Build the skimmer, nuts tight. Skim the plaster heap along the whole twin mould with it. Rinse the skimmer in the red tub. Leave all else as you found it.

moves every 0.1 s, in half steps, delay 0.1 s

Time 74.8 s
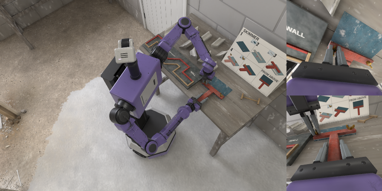C559 R560847440577517562563500422037e459828347 L565844468500600500574500433014e530768541

hold
L497500499500512500530
hold
hold
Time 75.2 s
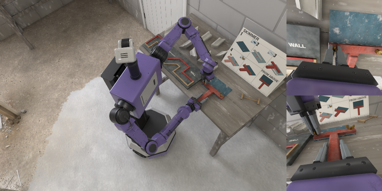C559 R560847440577517562563500422037e459828347 L565844468500600500553500415019e530768541

hold
L496498500
L474496497
L452494497
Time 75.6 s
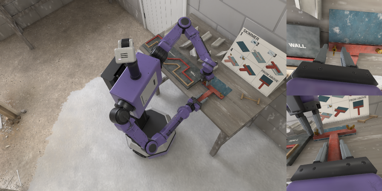C559 R560847440577517562563500422037e459828347 L564844467500600500552500415044e530768541

L445494507
L451496517e449596532
L464498531
L477500540
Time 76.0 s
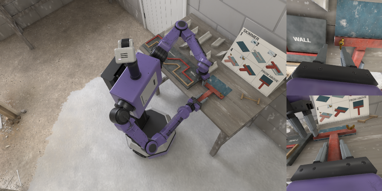C559 R560847440577517562563500422037e459828347 L557843469501600500552499415044e525778545

L503500547501498502500
L528502549
L549502545
L561502537
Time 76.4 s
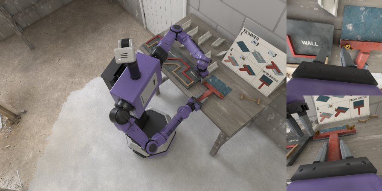C559 R561847440577517562563500422037e459828347 L557843475500600499552499415044e516789548

L557500517
L547498492
L535498472
L524498462
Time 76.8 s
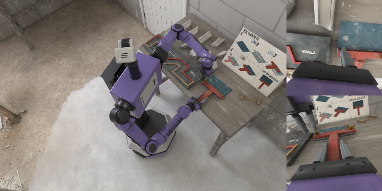C559 R561847440577517561562500422037e459829347 L565843478499600500553500415043e518787548

L499500456
L474500455
L448500457
L438500464
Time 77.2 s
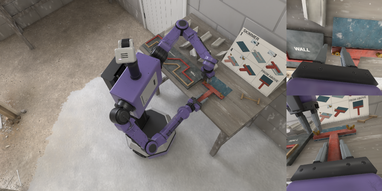C559 R560847439577517562563500422037e459828347 L566843471500600501553501415044e526776544

L440500482
L452500506
L466500526
L479500539
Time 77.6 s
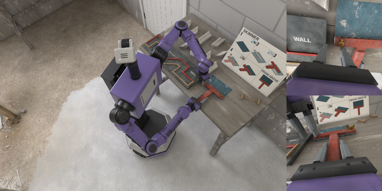C559 R560847440577517562563500422037e459828347 L557843469500600500553500415044e525778545

L502500546
L527500547
L549502545
L561502537
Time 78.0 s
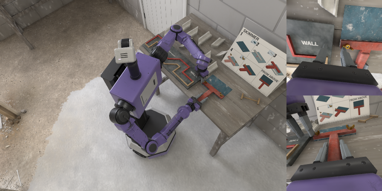C559 R561847440577517562563500422037e459828347 L557843475500600499553499415044e516790548

L557502517
L547500492502500499500
L535498472
L524498462
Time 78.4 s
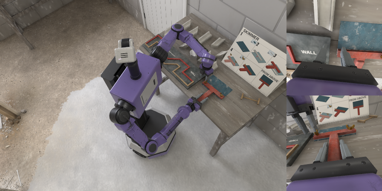C559 R561847440577517561562500422037e459828347 L565843478499600500553500415043e518787548

L499498456
L474500455
L448500457
L438500464
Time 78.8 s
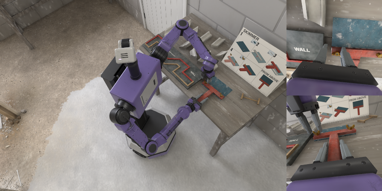C559 R560847439577517562563500422037e459828347 L566843471500600501553501415044e526776544

L441500484
L452500506
L465500524
L476500538
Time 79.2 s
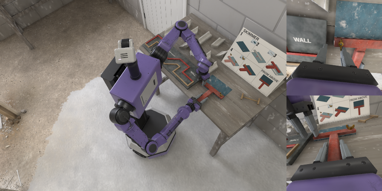C559 R560847440576517562563500423037e459828346 L557843469501600500553500415044e525779545

L500500545
L526502548
L549502545
L561502537
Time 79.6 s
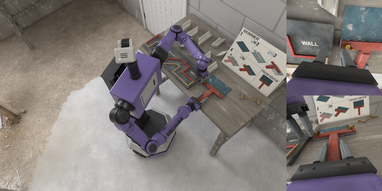C559 R560847440577517562563500422037e459828347 L557843475500600499552500415044e516790548

L559500516
L547500492
L535498472
L526498463
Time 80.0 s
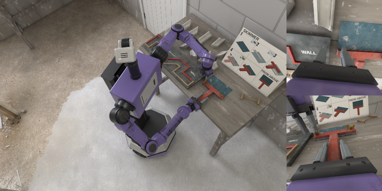C559 R561847440577517561562500422037e459829347 L565844478499600500552500415043e518787548

L516498470
hold
hold
hold
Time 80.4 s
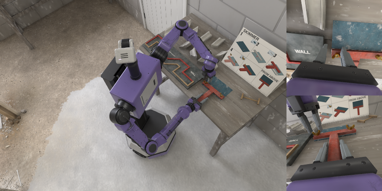C559 R561847439577517562563500422037e459829347 L568843473500600501553501415044e525777545

L500500500
hold
L496500497
L482500486
L463500474
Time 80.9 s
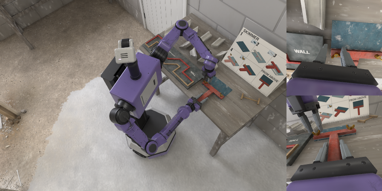C559 R560847440577517562563500422037e459828347 L568843473500600500553500415044e526777544

L445500465
L437500466
L441500484
L453500508e461568521
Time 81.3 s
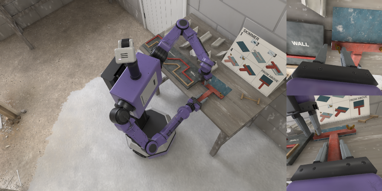C559 R560847440576517562563500422037e459828346 L560843468500600501553500415044e527774544

L466500526e445588525
L477502540e436584525
L502502546
L527502547
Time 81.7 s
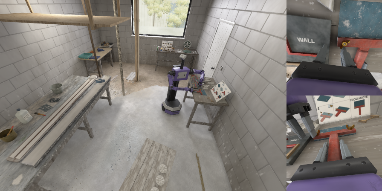C538 R787860765598517491491500400037e650841769 L806857790500600499478499403044e834799869

L566500498
L569500484
L552500472
L528500461
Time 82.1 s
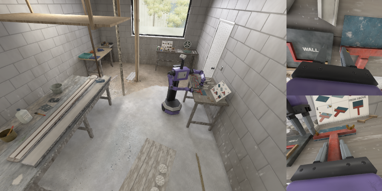C538 R787860764598517490490500401037e650842770 L815857790499600500478500403044e831803873

L505498455
L487498457
L460498475
L437500493
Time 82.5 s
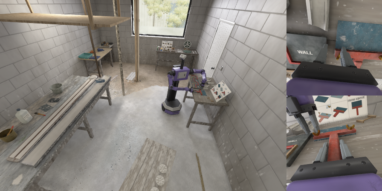C538 R787860763598517489488500401037e650842770 L817857784500600501477501403043e835795866

L443502493
L468504482e506440460
L490506480
hold
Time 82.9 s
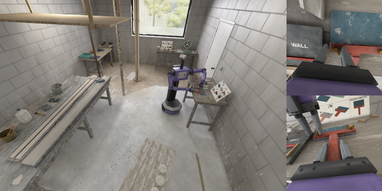C538 R787860764598518491490500400037e649841768 L810857782501600500478501402044e836785860

hold
hold
hold
L498498499500500500460
L498500499500500500460
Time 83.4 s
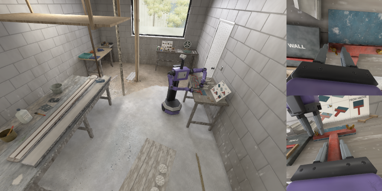C538 R787860764598517490490500400037e650841769 L810858781500600500478500402044e837781857

L500500500500500500461
hold
L500500500500506500500
L500500500500540500500
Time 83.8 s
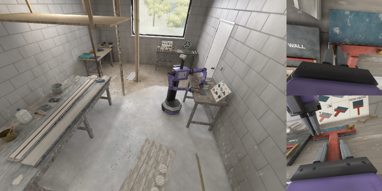C538 R787860764598518490490500401037e650842769 L810858781500600500478500402013e837781857

L500500500500580500500
L500500500500612500500
L500500500500628500500
L498500499500634500500
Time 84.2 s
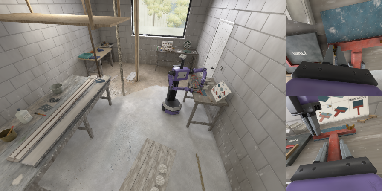C538 R787860764598518489489500401037e650842769 L810858781500600500448500414013e837781857

L498500499500636500500
L498500499500636500500
L498500499500636500500
L498500499500636500500
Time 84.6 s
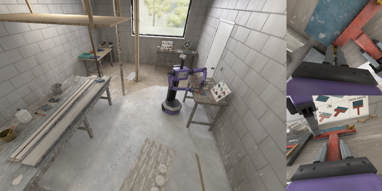C538 R787860764598517489489500401037e650842769 L810858781500600500405500470013e836779857

L498500499500636500500
L497500501500636500500
L497500501500638500500
L497500501500638500500
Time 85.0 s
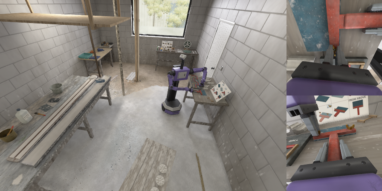C538 R787860764598517489489500401037e650842769 L810858781501600500409500541013e836776856

L497500501500638500500
L497500501502636501500
L498500499502630501500
L497500501502600501500
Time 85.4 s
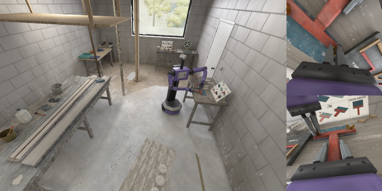C538 R787860764598517489489500401037e650842770 L810858781500600500459500591014e836773855

hold
hold
L493500502500518500500
L493500502
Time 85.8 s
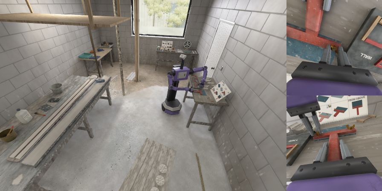C538 R787860764598517489488500401037e649842770 L811858781501600500496500600024e835770854

L493500502499510502500
hold
hold
hold
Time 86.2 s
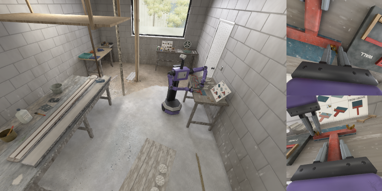C538 R786860764598517489489500401037e649842770 L811858781501600500498500600024e835770854

L491500501499508502522
hold
hold
hold
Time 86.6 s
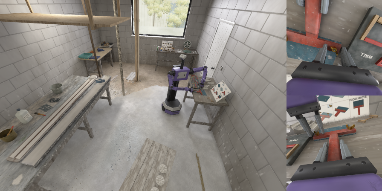C538 R787860764598518490490500400037e650841769 L810858781501600500500500600045e835770854

hold
hold
L500476500
L500450500
L500426500e495488526
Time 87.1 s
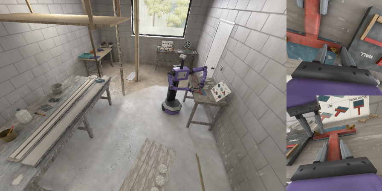C538 R787860764598518490490500400037e650841769 L810857781500600500502500600045e835770854

L498414499e503528533
R500496500500500500500 L499406502e509570535
R504482499501500509500 L501390504e511590529
R511462498502500520500 L503374510e507570517
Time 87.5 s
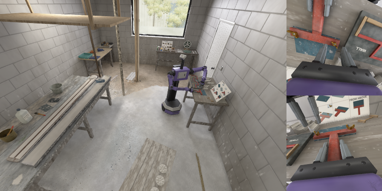C538 R787860764598518490490500400037e650841769 L810845781500600499502501600045e835773859

R516444497503500533500 L505362517e503540510
R520432498505500540500e555346403 L507356522e501508504
R520424498505500546500e568324416 L509354529e499490502
R520424498506500549500e574316439 L510354533e499478497
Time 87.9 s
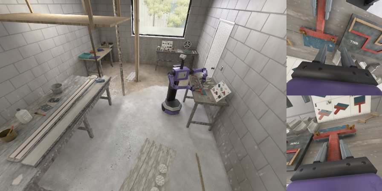C538 R790853764594532491490501401038e655825756 L810825782500600499502501600045e836782862

R524420498504500550500 L509354535e498470495
R529416495504500550500 L507354534e497462490
R529412495504502550500 L501354532e495450485
R524408493504502548500 L488356528501500503500e491438482
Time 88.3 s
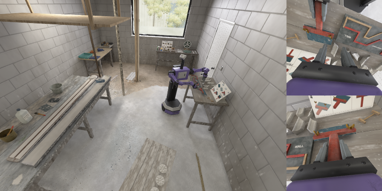C538 R794841763581558492490500400038e668796748 L812802787500600499502501600045e836779861

R505394493506500542500 L461366516502498513500
R484380490506500536500 L430382501501494526500
R450380487505504527500 L396406483501492539500
R416392479503508520500 L371428470501490545500
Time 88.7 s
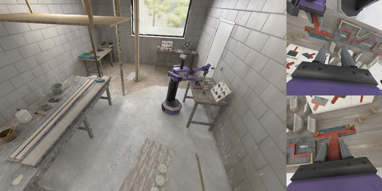C538 R796826762563577494489500401037e678776752 L808781790495600500500500600045e834769858

R385420472502516513500 L357442460500490549500
R365446468501522509500 L349448458497490550500
R352468467502526505500 L346450456497490552500
R348480468503526503500 L346448456496488554500
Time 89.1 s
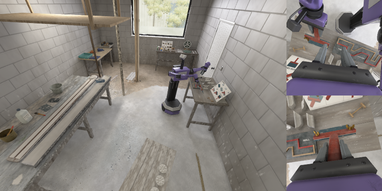C538 R781812758554584491483500401037e667765751 L788770785472596499496500600045e833763849

R346486467501526503500 L346448456495488556500
R346490467501526503500 L348446455495488556500
R346490467501528503500 L348446455495488556500
R344492467501528503500 L348444455496488554500
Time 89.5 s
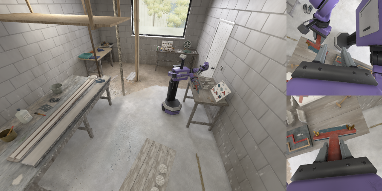C538 R757809753550585484469501405037e646761749 L765763778448585494490501599045e832761841

R344492468501528503500 L351444454494488553500
R344492468501528503500 L351442454492488554500
R346492469501526503500 L353442455492488554500
R346492469501526503500 L355440455492488554500
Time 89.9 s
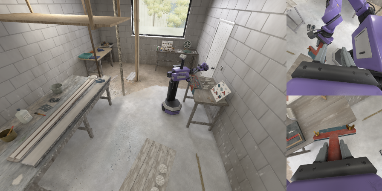C538 R733808748546586478456501410037e624760753 L741754771428568488484500599045e829758833

R346494469503528503500 L356440456490490554500
R346494469503528503500 L357440454488490553500
R346496469504528501500 L357440454488490551500
R346496469502528501500 L359440455488488551500
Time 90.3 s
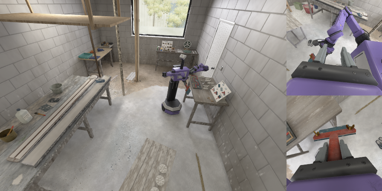C538 R709807742540588473443501418037e603764763 L719745763413546481478501598045e825756823

R345496471502528501500 L361440455488488551500
R345496471501528503500 L364442459487488550500
R345496471501528503500 L368442460487490550500
R346498469501528503500 L374444460487490549500
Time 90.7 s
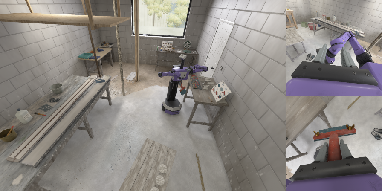C538 R685806738535588469432501427037e586773777 L697736756406521473473501596045e816753812

R345498471504528501500 L396452465488492540500
R346498469502528501500 L420464474491494533500
R345498471502528501500 L452478485
R345498471501528503500 L477488494
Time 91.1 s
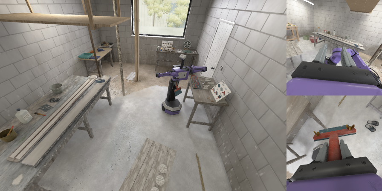C538 R661805733529590466422501437037e577784792 L679729750405499468468500595045e806750803

R345498471503528503500e485548573 L492494499498498506500
R345498471503528503500e490536564
R343498470503528503500 L500500500
R341500470501528503500 L500500500
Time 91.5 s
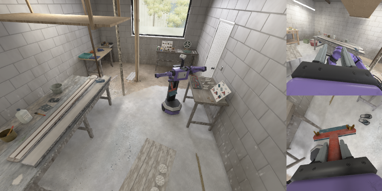C538 R637805728523591464414501449037e575793803 L676727750406493467467500595045e803748802

R340498472501528503500
R342498472501528503500
R342498472504530501500
R342498472504530501500
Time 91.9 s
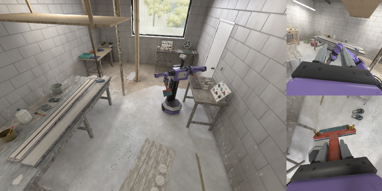C538 R613805723517592463408501461037e574796810 L676727749406493467467500594045e803748802

R344498473503530503500
R348498474501528503500
R372498478501524503500
R402498485501518503500
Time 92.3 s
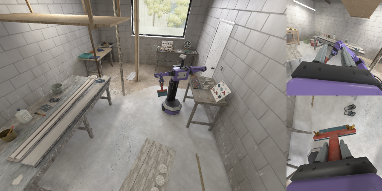C538 R589804718511592464403502475037e574795811 L676727749406493467467500594045e803748802

R439498491
hold
hold
hold
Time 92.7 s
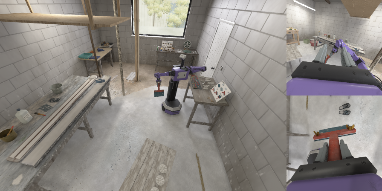C538 R577804716508593464402502482037e574794810 L676727749406493467467500594045e803748802

R497498501
hold
hold
hold
